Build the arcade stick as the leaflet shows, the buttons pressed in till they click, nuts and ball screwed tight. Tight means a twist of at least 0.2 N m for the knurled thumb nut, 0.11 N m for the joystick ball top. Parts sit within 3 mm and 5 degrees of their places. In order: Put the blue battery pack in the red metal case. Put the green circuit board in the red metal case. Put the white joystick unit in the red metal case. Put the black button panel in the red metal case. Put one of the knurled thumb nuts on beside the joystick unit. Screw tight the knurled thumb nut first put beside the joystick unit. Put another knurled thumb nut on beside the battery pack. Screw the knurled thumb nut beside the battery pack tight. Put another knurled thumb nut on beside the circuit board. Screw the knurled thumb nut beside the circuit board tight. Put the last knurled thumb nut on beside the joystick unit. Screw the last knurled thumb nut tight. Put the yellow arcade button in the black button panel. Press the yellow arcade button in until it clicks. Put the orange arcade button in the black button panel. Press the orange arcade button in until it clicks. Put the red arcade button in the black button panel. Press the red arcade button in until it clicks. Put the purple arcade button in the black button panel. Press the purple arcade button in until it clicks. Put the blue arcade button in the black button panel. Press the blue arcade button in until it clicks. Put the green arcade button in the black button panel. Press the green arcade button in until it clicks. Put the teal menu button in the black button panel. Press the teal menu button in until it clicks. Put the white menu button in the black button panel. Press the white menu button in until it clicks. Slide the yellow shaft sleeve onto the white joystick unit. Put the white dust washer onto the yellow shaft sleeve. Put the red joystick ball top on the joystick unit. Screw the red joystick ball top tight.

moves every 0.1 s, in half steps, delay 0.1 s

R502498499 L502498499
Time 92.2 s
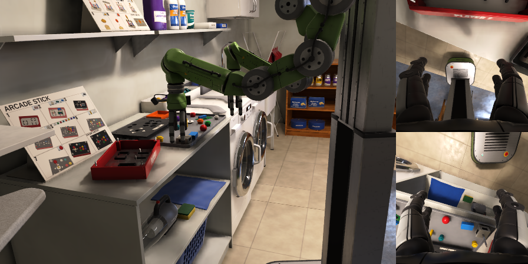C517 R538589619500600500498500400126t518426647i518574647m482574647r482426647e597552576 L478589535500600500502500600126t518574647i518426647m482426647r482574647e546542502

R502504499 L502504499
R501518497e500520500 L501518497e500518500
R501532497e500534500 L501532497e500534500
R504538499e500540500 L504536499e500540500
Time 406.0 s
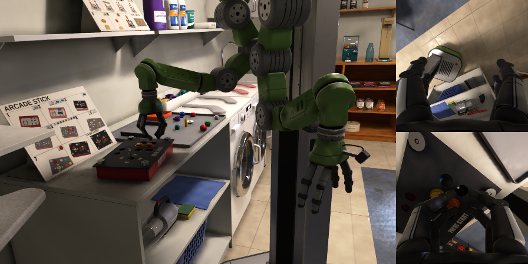C517 R451598568500600499593501537030t518477647i518522646m482520646r482479646e525550585 L574602433500600500421500438126t518574647i518426647m482426647r482574647e557568502

R486504632502524499500r500493500
R497504632502522499500
R510502632503522501500
R522502630503522501500m500501500r500499500
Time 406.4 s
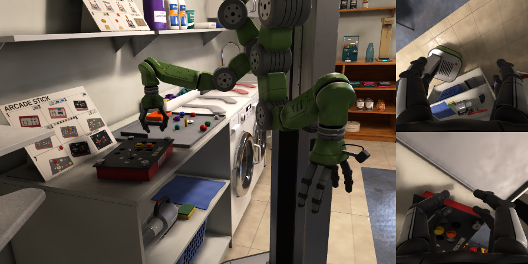C517 R449599596500600498598501520045t518469647i518530647m482530646r482470646e525549588 L574602433500600500421500438126t518574647i518426647m482426647r482574647e557568502

R534502628504522499500
R544504627504522499500
R553504621502524499500
R558504619502524499500
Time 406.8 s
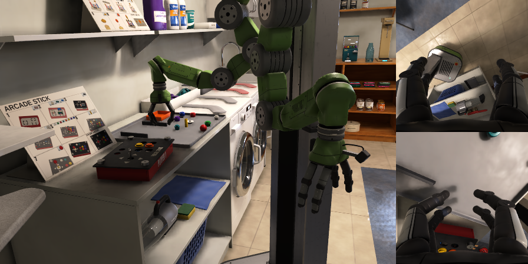C517 R457600623499600499600501503045t518469647i518530647m482530646r482470646e525549591 L574602433500600500421500438126t518574647i518426647m482426647r482574647e557568502

R557502620502524499500
R553504621502526499500
R545504624504526499500
R538504627504524499500
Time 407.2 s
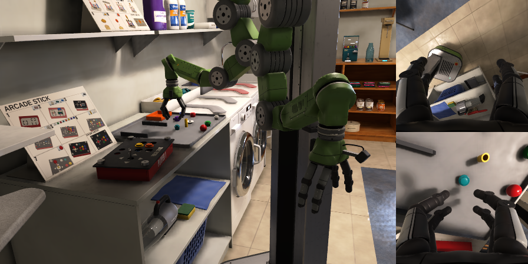C517 R468601649499600499599501484045t518469647i518530647m482530646r482470646e523549598 L574602433500600500421500438126t518574647i518426647m482426647r482574647e557568502

R536502629502524499500
R536502629502526499500
R536502629502526499500
R538502629504524499500
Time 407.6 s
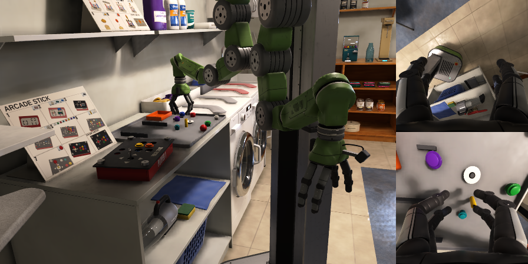C517 R476602677500600498594500466045t518469647i518530647m482530646r482470646e517546615 L574602433500600500421500438126t518574647i518426647m482426647r482574647e557568502

R536500623504524499500
R533500613503522501500
R525498591503518501500
R517498562504512501500
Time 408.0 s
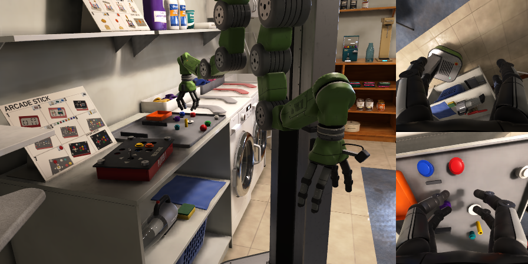C517 R484603702500600498587499451045t518469647i518530647m482531646r482470646e514540634 L574602433500600500421500438126t518574647i518426647m482426647r482574647e557568502

R509496531504506501500
hold
hold
hold
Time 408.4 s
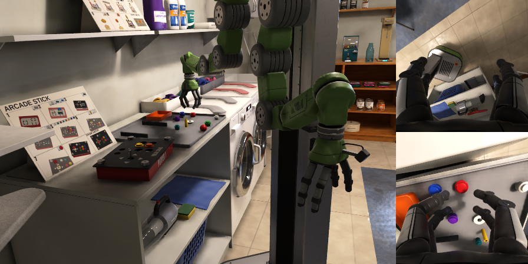C517 R485602708499600499585500447045t518469647i518530647m482531646r482470646e514539637 L574602433500600500421500438126t518574647i518426647m482426647r482574647e557568502

hold
hold
hold
hold
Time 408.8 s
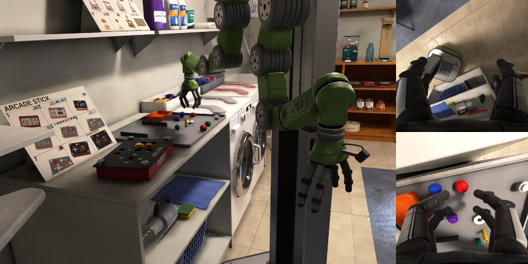C517 R485602708499600500585500447045t518469647i518530647m482531646r482470646e514540637 L574602433500600500421500438126t518574647i518426647m482426647r482574647e557568502

R501498496
hold
hold
hold
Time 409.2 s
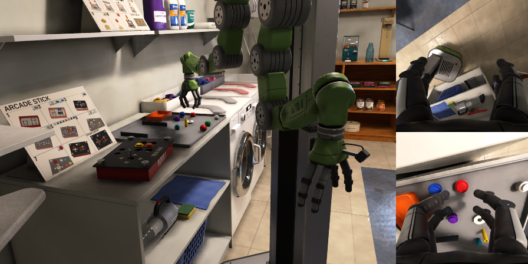C517 R485602708499600500585500447045t518469647i518530647m482531646r482470646e514540636 L574602433500600500421500438126t518574647i518426647m482426647r482574647e557568502

R499516498
R499534498499502498500
R501542497
R501540497
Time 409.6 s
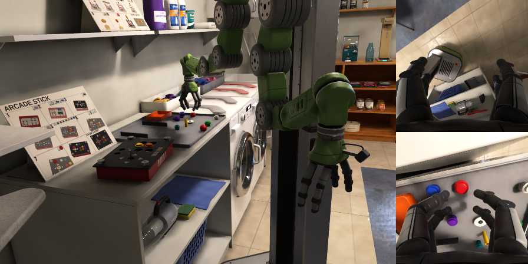C517 R485607708500600499585499447045t518469647i518530647m482531646r482470646e513541637 L574602433500600500421500438126t518574647i518426647m482426647r482574647e557568502

R501534496
R499524498
R501512497
hold
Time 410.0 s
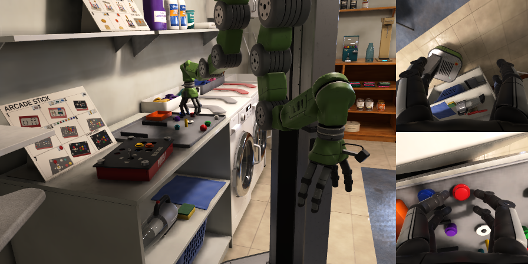C517 R485614708501600499585499447045t518469647i518530647m482531646r482470646e513543637 L574602433500600500421500438126t518574647i518426647m482426647r482574647e557568502

hold
hold
hold
Rt500506500i500494500m500495500r500505500
Rt500512500i500488500m500489500r500511500
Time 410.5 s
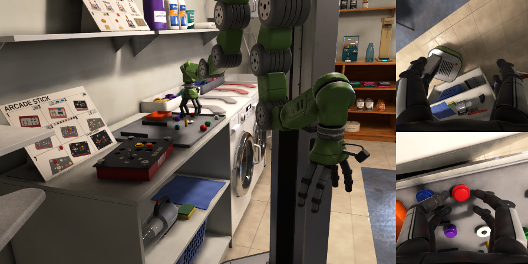C517 R485615708500600500585499447043t518471647i518529647m482530646r482471646e513543637 L574602433500600500421500438126t518574647i518426647m482426647r482574647e557568502

Rt500513500i500487500m500488500r500512500
Rt500506500i500494500m500494500r500505500
Rt500500499i500499499m500495500r500505500
Rt500506498i500491497m500497499r500504499
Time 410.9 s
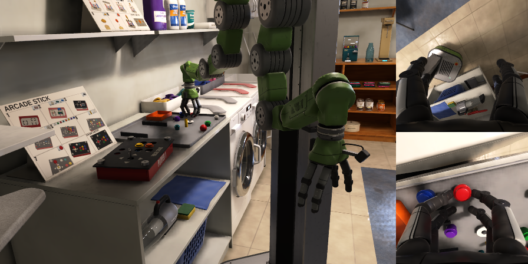C517 R485614708500600500585499447032t518477648i518524648m482518647r482481647e513543637 L574602433500600500421500438126t518574647i518426647m482426647r482574647e557568502

Rt500512496i500484495m500491497r500510497
Rt500516495i500479493m500486494r500514494
R501484497
R501456496i500479492m500493497
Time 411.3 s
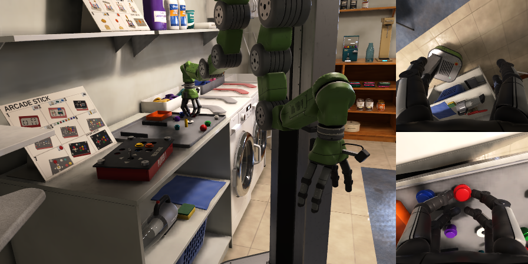C517 R485612707500600500585500447029t518479647i518524647m482507642r482493642e513543637 L574602433500600500421500438126t518574647i518426647m482426647r482574647e557568502

R491442469i500479493r500502499
R479452427e505506441
R469470392e507514417 Le501500502
R463482375
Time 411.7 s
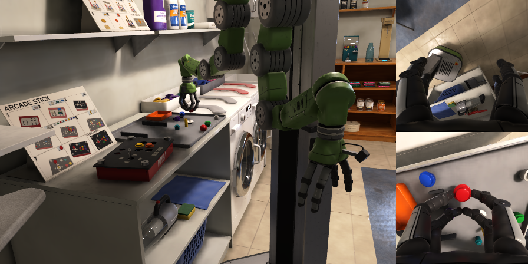C517 R481604694500600501585500447029t518479647i518523647m482507642r482493642e515544625 L574602433500600500421500438126t518574647i518426647m482426647r482574647e557567502

R461492370
R462494371
R462496373
R464496373
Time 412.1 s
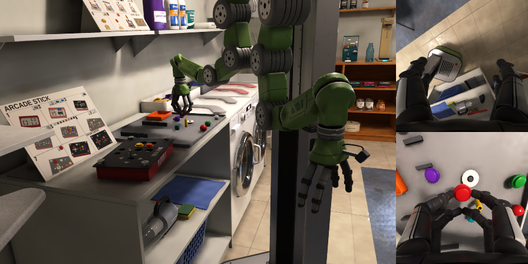C517 R472602667500600501585500447029t518479647i518523647m482507642r482493642e519549606 L574602433500600500421500438126t518574647i518426647m482426647r482574647e557568502

R464496371
R462494371
R455494372498498501500
R449494376
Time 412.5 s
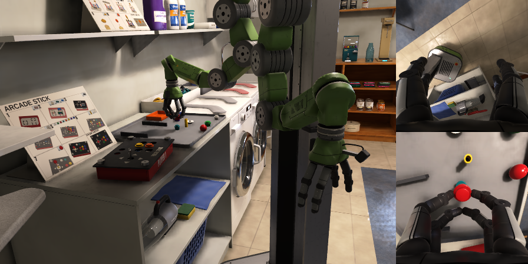C517 R463601639500600501585501447029t518479647i518523647m482507642r482493642e524551594 L574602433500600500421500438126t518574647i518426647m482426647r482574647e557568502

R447496379
R447496379
R452496375
R462496371
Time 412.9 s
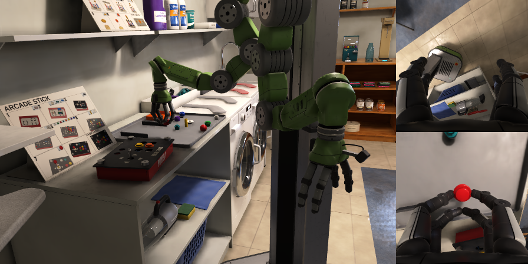C517 R452600613500600501585500447029t518479647i518523647m482507642r482493642e524552590 L574602433500600500421500438126t518574647i518426647m482426647r482574647e557567502

R474494369
R484494368
R485494365
R479494367
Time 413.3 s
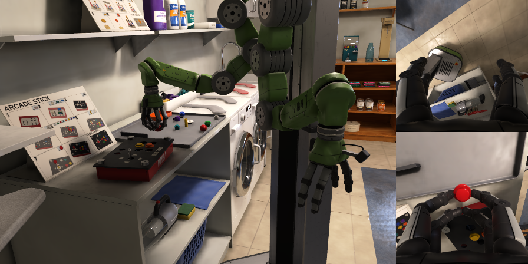C517 R448599585500600501585501447029t518479647i518523647m482507642r482493642e522553586 L574602433500600500421500438126t518574647i518426647m482426647r482574647e557568502

R472494370
R466496372
R464494373
R466494378
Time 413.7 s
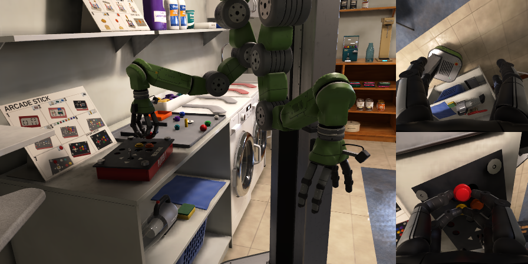C517 R441598557500600501585500447029t518479647i518523647m482507642r482493642e512553580 L574602433500600500421500438126t518574647i518426647m482426647r482574647e557568502

R473500399
R484512429
R493516462
R497508486
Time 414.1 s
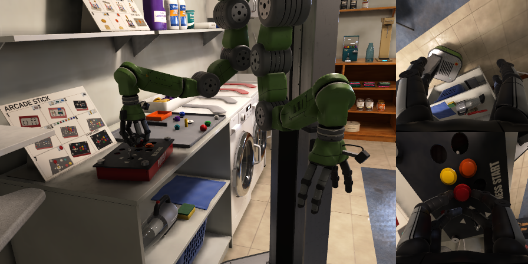C517 R436600541500600501585500447029t518479647i518523647m482507642r482493642e504552573 L574602433500600500421500438126t518574647i518426647m482426647r482574647e557567502

hold
hold
hold
hold
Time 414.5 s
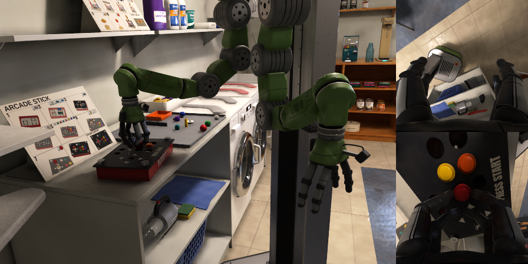C517 R436600540500600500585500447029t518479647i518523647m482507642r482493642e504553573 L574602433500600500421500438126t518574647i518426647m482426647r482574647e557567502

hold
hold
R503498503
hold
hold
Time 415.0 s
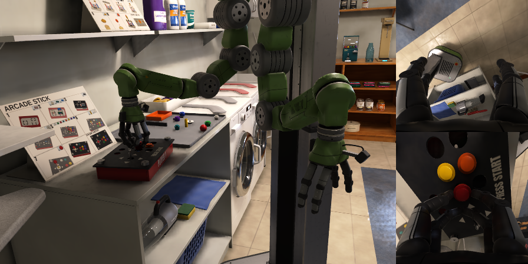C517 R436600540500600500585500447029t518479647i518523647m482507642r482493642e504553573 L574602433500600500421500438126t518574647i518426647m482426647r482574647e557567502

hold
R499502503
R497506503
R499508504
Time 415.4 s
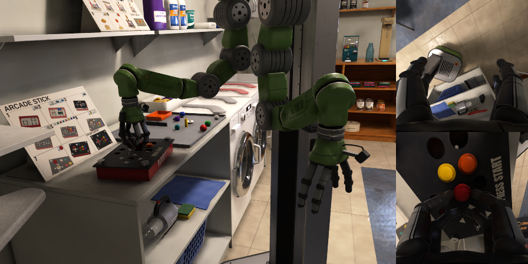C517 R436601541500600500585500447029t518479647i518523647m482507642r482493642e504553573 L574602433500600500421500438126t518574647i518426647m482426647r482574647e557567502

R501508502
R501508502
R501510502
R503508501
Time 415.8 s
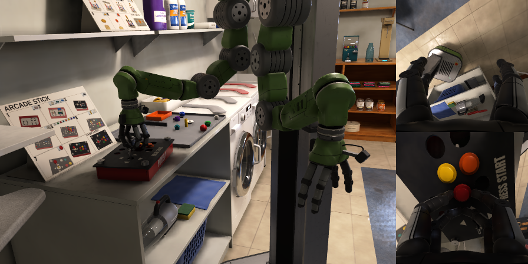C517 R435603541500600500585500447029t518479647i518523647m482507642r482493642e504554573 L574602433500600500421500438126t518574647i518426647m482426647r482574647e557567502

hold
Rt500514495i500479493m500497499r500504499
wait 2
Rt500507498i500489497m500498499r500501499
R501502504t500499500i500499500m500499500r500499500
